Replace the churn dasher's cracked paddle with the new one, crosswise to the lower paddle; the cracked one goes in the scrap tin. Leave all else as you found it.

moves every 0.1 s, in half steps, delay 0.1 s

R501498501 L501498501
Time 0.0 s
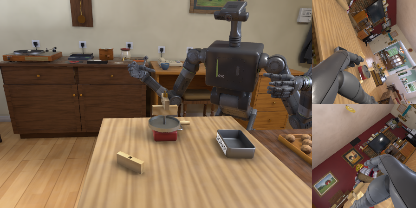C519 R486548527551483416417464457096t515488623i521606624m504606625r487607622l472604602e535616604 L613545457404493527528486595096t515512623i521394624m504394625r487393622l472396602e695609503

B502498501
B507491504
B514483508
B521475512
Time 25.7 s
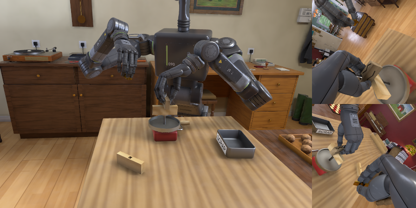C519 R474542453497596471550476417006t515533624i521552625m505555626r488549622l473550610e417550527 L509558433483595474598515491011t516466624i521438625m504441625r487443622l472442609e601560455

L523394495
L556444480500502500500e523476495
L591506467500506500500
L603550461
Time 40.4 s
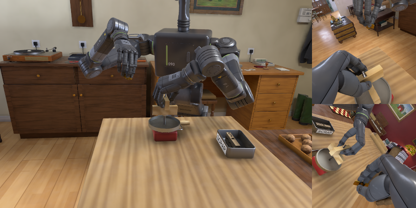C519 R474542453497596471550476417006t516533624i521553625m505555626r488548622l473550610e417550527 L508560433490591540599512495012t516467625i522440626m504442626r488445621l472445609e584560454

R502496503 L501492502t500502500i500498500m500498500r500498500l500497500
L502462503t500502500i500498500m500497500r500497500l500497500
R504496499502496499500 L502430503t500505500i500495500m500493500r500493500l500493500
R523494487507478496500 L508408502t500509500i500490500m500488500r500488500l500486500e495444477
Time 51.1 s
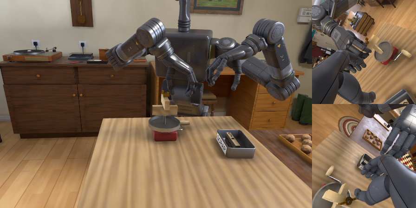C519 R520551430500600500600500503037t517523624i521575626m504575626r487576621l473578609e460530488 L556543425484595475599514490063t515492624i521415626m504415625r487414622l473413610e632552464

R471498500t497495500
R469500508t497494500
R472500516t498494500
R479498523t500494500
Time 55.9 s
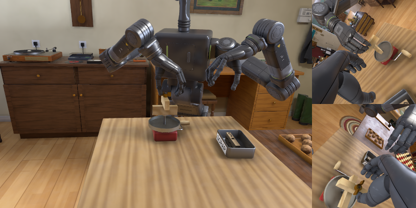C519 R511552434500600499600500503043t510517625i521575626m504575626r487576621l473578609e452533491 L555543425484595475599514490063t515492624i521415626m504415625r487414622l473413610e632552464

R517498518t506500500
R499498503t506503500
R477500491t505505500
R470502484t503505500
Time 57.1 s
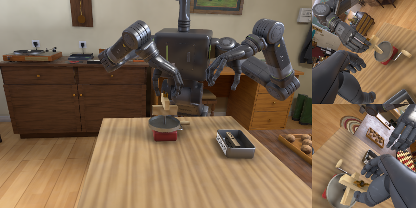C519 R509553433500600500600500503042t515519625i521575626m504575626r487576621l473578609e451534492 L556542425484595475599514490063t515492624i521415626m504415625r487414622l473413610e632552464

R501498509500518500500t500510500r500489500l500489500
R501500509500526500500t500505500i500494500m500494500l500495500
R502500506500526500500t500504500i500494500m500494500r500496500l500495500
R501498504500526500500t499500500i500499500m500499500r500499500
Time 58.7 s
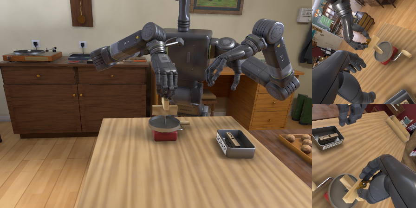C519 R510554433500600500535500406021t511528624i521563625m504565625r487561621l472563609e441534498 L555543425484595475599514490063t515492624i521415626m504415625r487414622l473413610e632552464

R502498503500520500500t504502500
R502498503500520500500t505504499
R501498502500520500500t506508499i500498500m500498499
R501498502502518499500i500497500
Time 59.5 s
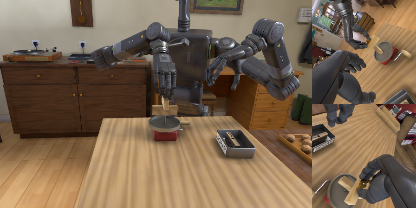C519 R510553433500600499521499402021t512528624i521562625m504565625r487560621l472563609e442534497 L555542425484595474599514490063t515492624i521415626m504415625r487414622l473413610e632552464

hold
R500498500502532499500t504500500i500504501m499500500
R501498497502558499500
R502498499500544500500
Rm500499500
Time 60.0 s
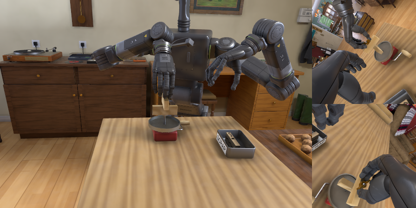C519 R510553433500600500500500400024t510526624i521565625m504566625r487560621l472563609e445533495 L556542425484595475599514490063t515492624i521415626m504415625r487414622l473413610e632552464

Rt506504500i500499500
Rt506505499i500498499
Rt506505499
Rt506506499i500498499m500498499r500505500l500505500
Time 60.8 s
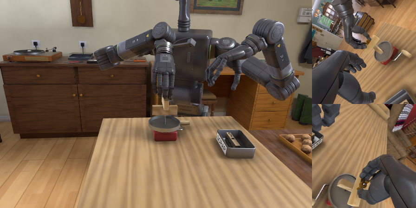C519 R510553433500600500503500400026t511526624i521566625m504568625r487568622l472570610e445533495 L556542425484595475599514490063t515492624i521415626m504415625r487414622l473413610e632552464

R483432514496488501500t501486500m500513500
R457442529488478503500t500494500i500505500r500507499l501505499e449478529
R429466545480466506500t500498500
R411486554476458507500
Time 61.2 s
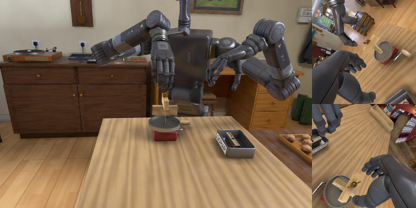C519 R508543434499600498515498401061t515509625i521585625m504584625r487584622l472587610e440528497 L556543425484595475598514490063t515492624i521415626m504415625r487414622l473413610e632552464

R412502556476456507500
R420506550478460507500
R437504542483468507500
R450504533486474504500
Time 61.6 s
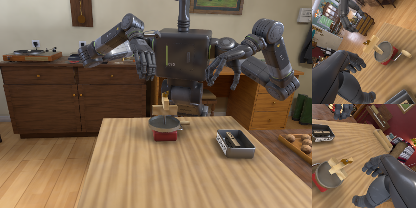C519 R488541445498597477548481414062t515508625i521586626m504585626r487586622l472588609e420535516 L555542426484595474599514490063t515492624i521415626m504415625r487414622l473413610e632552464

R467502522492484503500
R485500510
R497498502500498500500
hold
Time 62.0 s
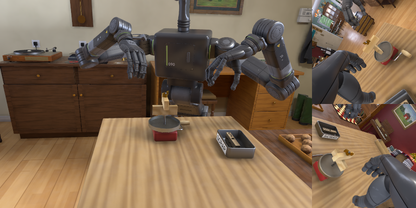C519 R481542450499596470559477422062t515508625i521585626m504585626r487586622l472588609e414538527 L555542426484595475599514490063t515492624i521415626m504415625r487414622l473413610e632552464

hold
hold
hold
hold
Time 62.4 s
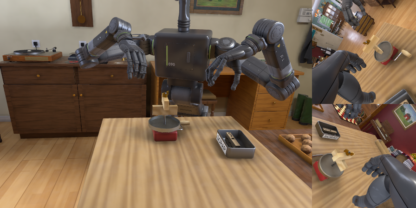C519 R480542449499596471559477423062t515508625i521585626m504585626r487586622l472588609e414538527 L555542425484595475599514490063t515492624i521415626m504415625r487414622l473413610e632552464

hold
hold
hold
hold
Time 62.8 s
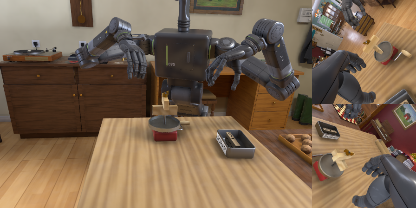C519 R480542449499596471559477423062t515508625i521585626m504585626r487586622l472588609e414538527 L555542425484595475599514490063t515492624i521415626m504415625r487414622l473413610e632552464

done
